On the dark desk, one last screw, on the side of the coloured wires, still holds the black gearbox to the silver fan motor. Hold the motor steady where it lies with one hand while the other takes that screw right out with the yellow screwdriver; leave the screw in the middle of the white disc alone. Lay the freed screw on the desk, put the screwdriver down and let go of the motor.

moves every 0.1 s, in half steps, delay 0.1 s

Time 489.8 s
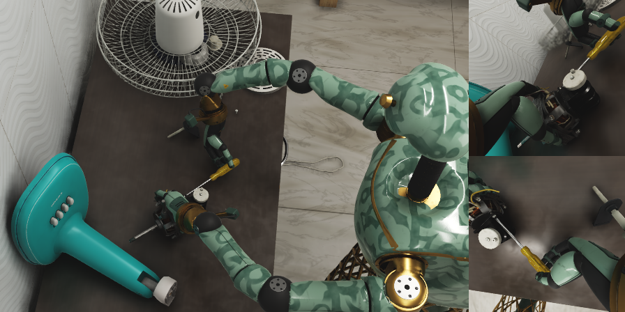C560 R505889468552540424467591526012t511525604i517550605m503549605e544836493 L475890438486598511561518423071t504501603i518416606m504419605e527839371

R500494494518500515500
R500494494519500517500
R502496494518500515500t505512496
R500496494516500513500
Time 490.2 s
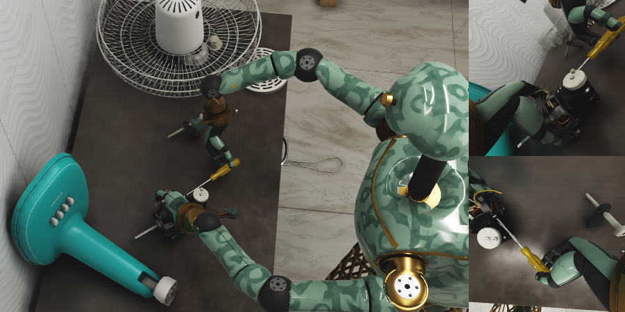C560 R505889468547553430459584536012t511526604i517550605m503549605e548830497 L475890437486598511561518423071t504501604i518416606m504419605e527839371

R500498496510500508500
hold
hold
hold
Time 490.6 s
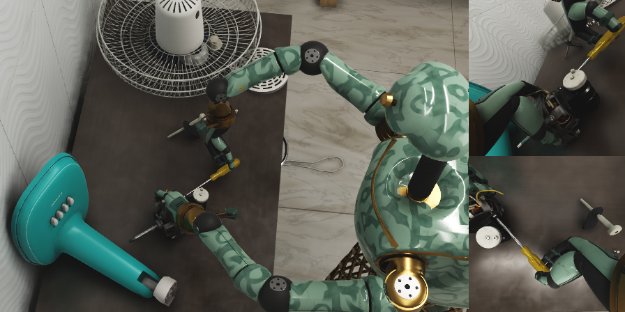C560 R505889468544561434454578542011t513526604i517550605m503549605e549827498 L475890437486598511561517423071t504501604i518416606m504419605e527839371

hold
R500498494508500506500
R500496494516500513500
R500494494521500517500
R500494494523502519500
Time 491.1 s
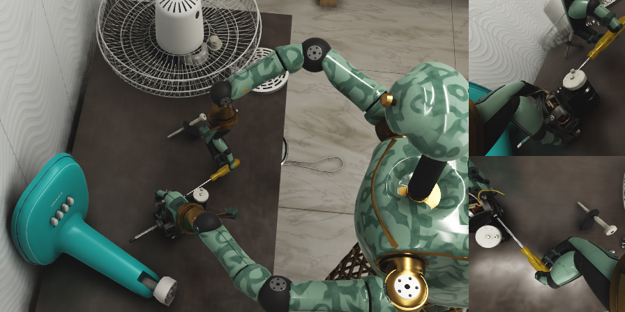C560 R505889468541568439450572548011t513526604i517550605m503549605e550825499 L475890437486598511561517423071t504501604i518416606m504419605e527839371

R500494494523500519500
R502496494521500519500
R500496494519500517500
R500496494516500513500
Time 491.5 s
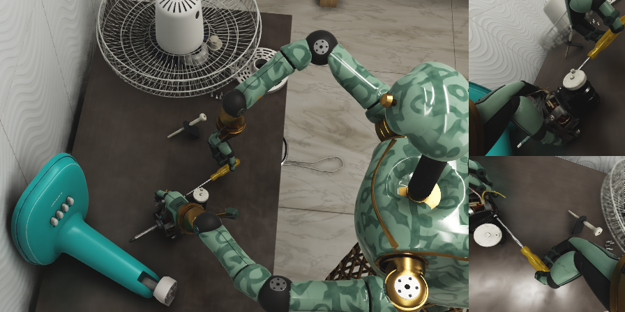C560 R505889468530582452441556559011t513526604i517550605m503549605e552818498 L475890437486598511561517423071t504501604i518416606m504419605e527839371

hold
R500500496502500502500
hold
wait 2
R500498496508500506500
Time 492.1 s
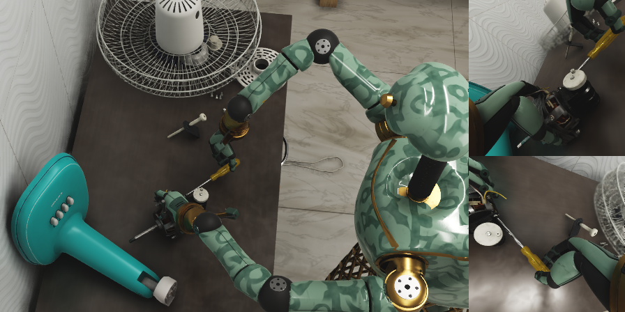C560 R505889468527586456439550561011t513526604i517550605m503549605e553816497 L475890437486598511561517423071t504501604i518416606m504419605e527839371

R500496494516500513500
R502496492523500519500
R502496492527500523500
R502496492527500523500e493468458
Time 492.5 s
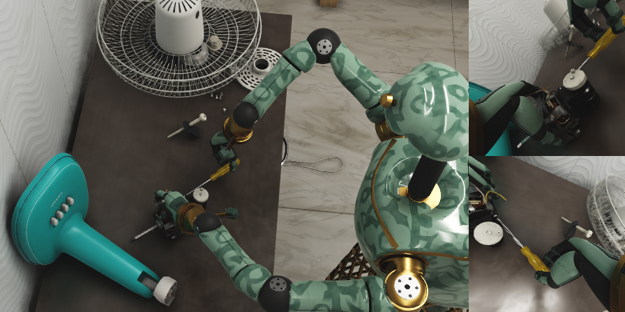C560 R505888468520592466436538566011t513526604i517550605m503549605e553812494 L475890437486598511561517423071t504501604i518416606m504419605e527839371

R502496494525500519500
R502498494521500517500
R500500494516500513500
R500498496508500506500
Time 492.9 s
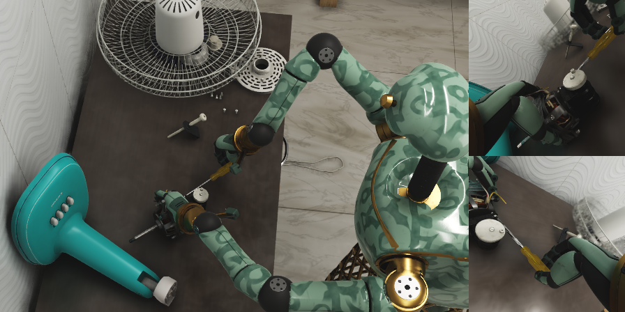C560 R505888468506599484432515571011t513526604i517550605m503549605e551806486 L475890437486598511561517423071t504501604i518416606m504419605e527839371

hold
Rt502511497m500495498
hold
hold
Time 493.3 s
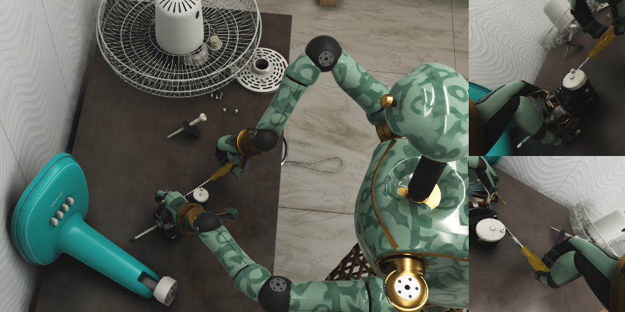C560 R505888468503599488431511572011t513526604i517550605m503549605e551805485 L475890437486598511561517423071t504501604i518416606m504419605e527839371

R500500496504500504500
R502500496508500506500
R502500496510498506500
R502500498510500508500
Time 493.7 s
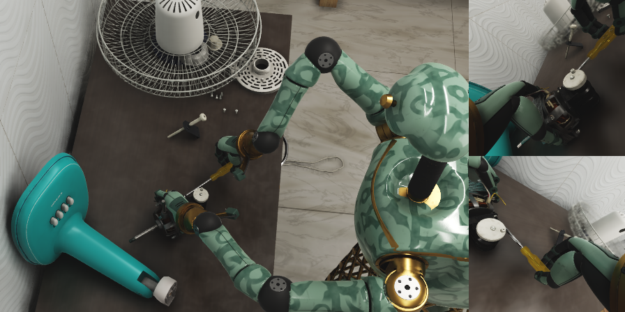C560 R505888468501600490431508572011t513525604i517550605m503549605e551805483 L475890437486598511561517423071t504501604i518416606m504419605e527839371

R504500498510500508500
R504500498510500508500
R504498498512500508500
R506500498512500508500
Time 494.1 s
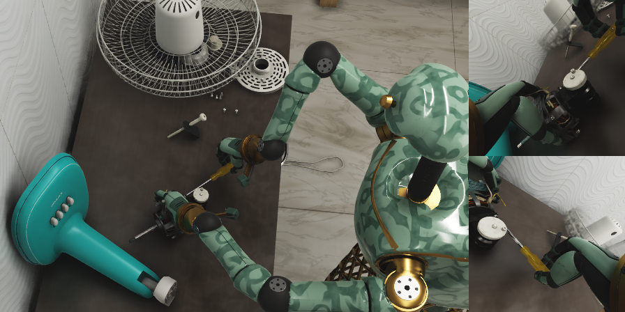C560 R505888468495600498430498572011t514525604i517550605m503548605e550804480 L475890437486598511561518423071t504501604i519416606m504419605e527839371

R504500498512500508500
R504500498510500508500
R504500498510500508500t500512497
R504500500508500506500
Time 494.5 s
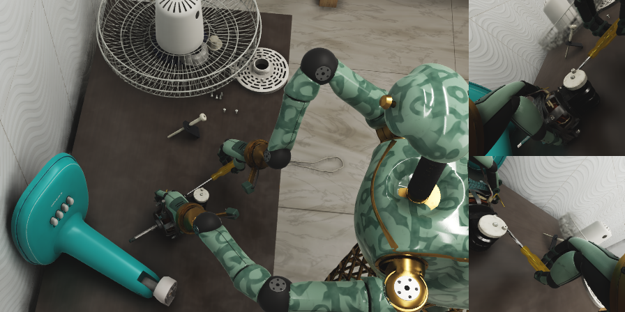C560 R506888468489599506431488571011t514525604i517550605m503548605e548804476 L475890437486598511561518423071t504501604i519416606m504419605e527839371

hold
R502500498
hold
hold
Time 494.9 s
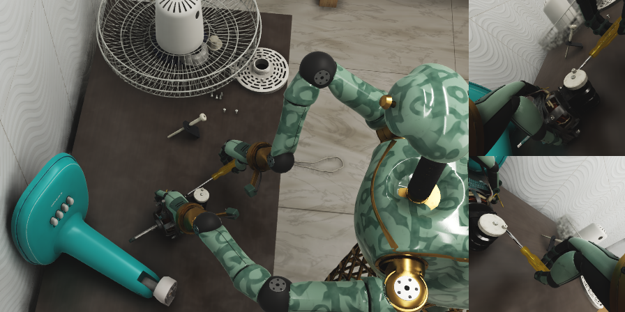C560 R506888468486599510431483571011t513525604i517550605m503548605e548805474 L475890437486598511561518423071t504501604i519416606m504419605e527839371

hold
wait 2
R500500500
hold
hold
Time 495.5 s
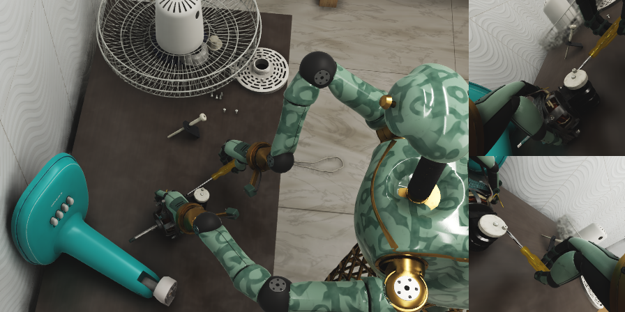C560 R506888468486599509431483571011t513525604i517550605m503548605e548805474 L475890437486598511561518423071t504501604i519416606m504419605e527839371

hold
R504500502
R506500504
R506500506
R508500510500504500500
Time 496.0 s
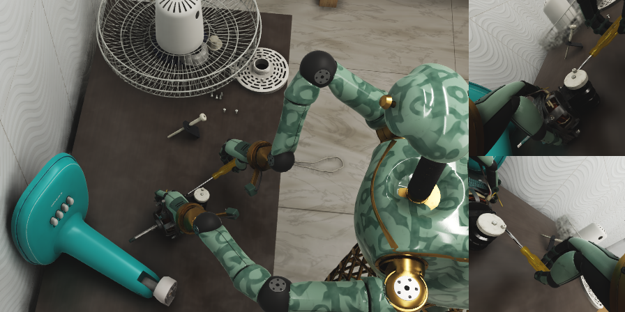C560 R507888469486599509431483571011t513525604i517550605m503548605e548804475 L475890437486598511561518423071t504501604i519416606m504419605e527839371

R512500514500510500500
R513500516500518500500
R514500510498526500500
R512498502498530500500
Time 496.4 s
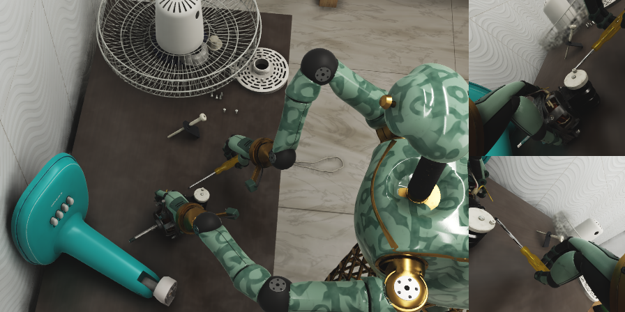C560 R509888472487599510437484576011t513525604i517550605m503548605e549804476 L475890437486598511561518423071t504501604i519416606m504419605e527839371

R512496498498534500500
R512496494496536502500
R510498494496536502500
R510498494496536500500t499512496i500494499m501496499
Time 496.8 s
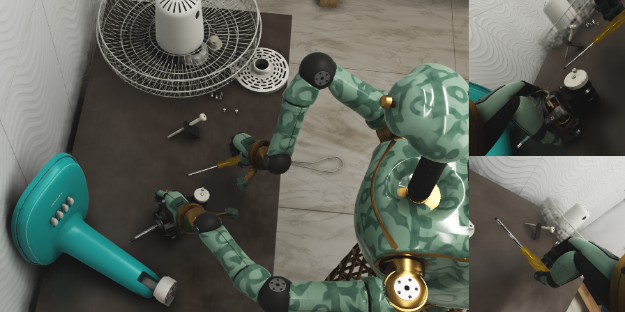C560 R511887472489599511458485590011t513525604i517550605m503548605e548805473 L475890437486598511561518423071t504501604i519416606m504419605e527839371

R512496494496536500500
R512496492496536502500
R512498494498536500500
R512498494498536500500
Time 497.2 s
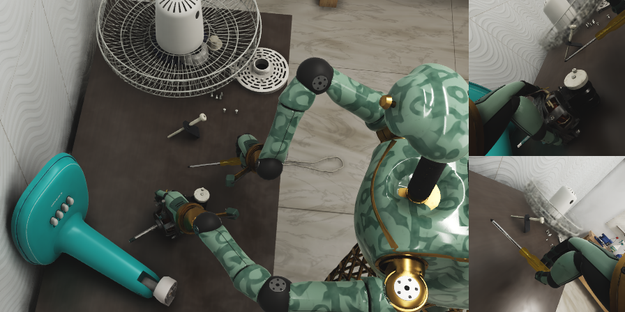C560 R514886471491599510485488598011t512526604i517550606m504549606e546806471 L475890437486598511561518423071t504501604i519416606m504419605e527839371

R512496494496536502500
R512496494496536500500
R512498494496536500500
R512500494496536502500t502512496m500495497
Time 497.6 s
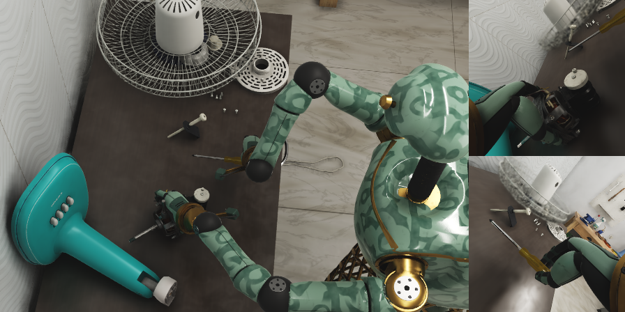C560 R516886470494599510512491599011t512526604i517550606m504549606e545808470 L475890437486598511561518423071t504501604i519416606m504419605e527839371

R512502494496536502500
R512504494496536500500
R514506494496536500500
R514508494498536500500
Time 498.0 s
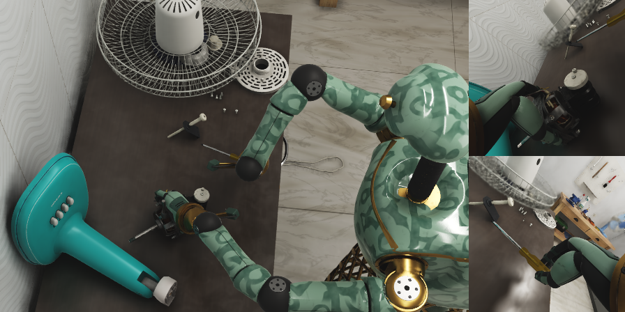C560 R519886469496600508539494592011t513526604i517550606m504549605e544810470 L475890437486598511561518423071t504501604i519416606m504419605e527839371

R514508494498536500500
R514508494496536500500
R514508494496536502500
R514508494496536502500
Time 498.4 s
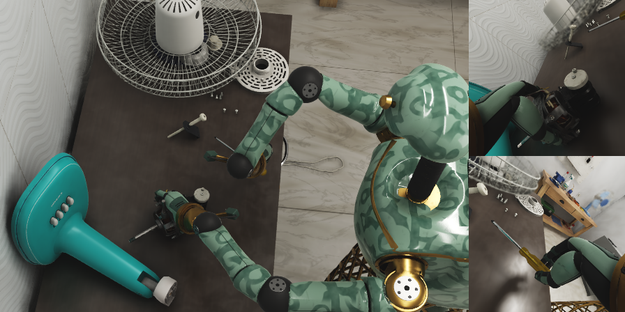C560 R522888467498600507563496578011t513526604i517550606m504549605e542813471 L475890437486598511561518423071t504501604i519416606m504419605e527839371

R512508494496536500500
R512508494496536500500
R514508494496534500500
R512512494498530500500
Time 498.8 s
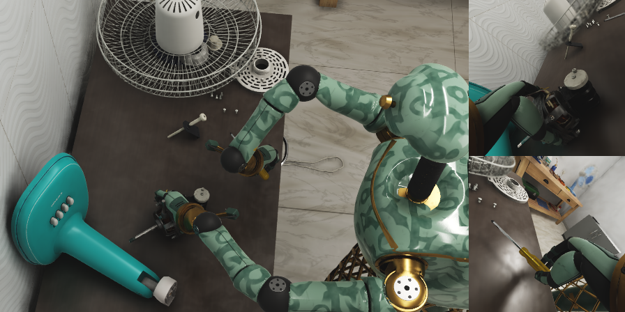C560 R524890466499600504582499557011t513526604i517550606m504549605e542815474 L475890437486598511561518423071t504501604i519416606m504419605e527839371

R508520496498520500500
R506528498498510500500
R502526498
R502520498
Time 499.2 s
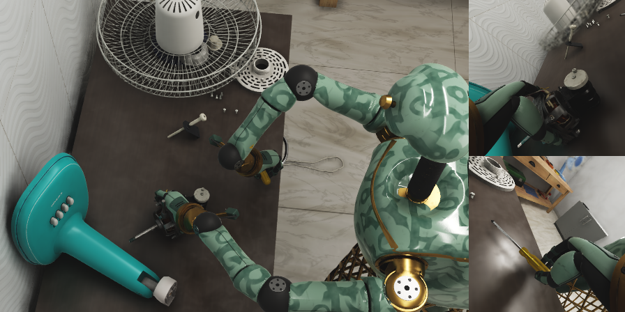C560 R526894466500600502590499543011t513526604i517550606m504549605e541818476 L475890437486598511561518423071t504501604i519416606m504419605e527839371

R502512498
hold
hold
hold
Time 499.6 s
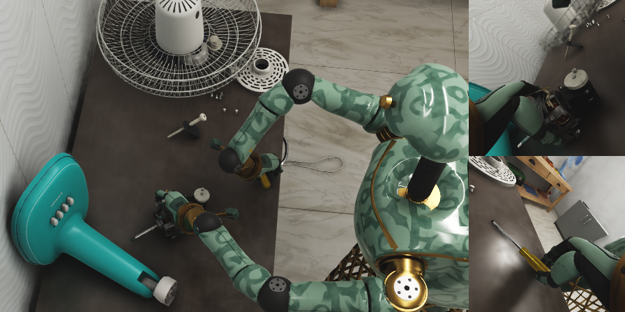C560 R526897465500600502590499543011t513526604i517550606m504549605e540820475 L475890437486598511561518423071t504501604i519416606m504419605e527839371

hold
R502502500
R502506500
R502506498
R500504498
hold
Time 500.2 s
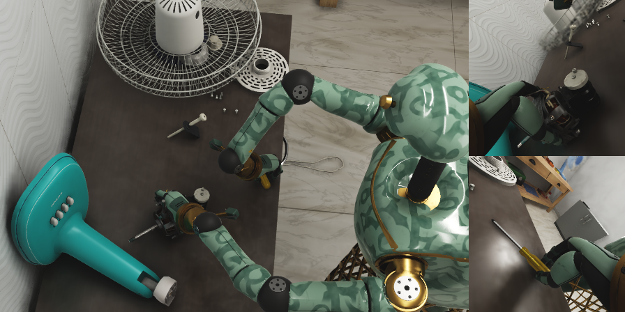C560 R526898465500600502590499543011t513526604i517550606m504549605e540820475 L475890437486598511561518423071t504501604i519416606m504419605e527839371

R502502500t501509498i500495498m500497499
Rt500503499i500498499m500499499
Rt500499500i500501500m500501500
Rt500498500i500502500m500502500
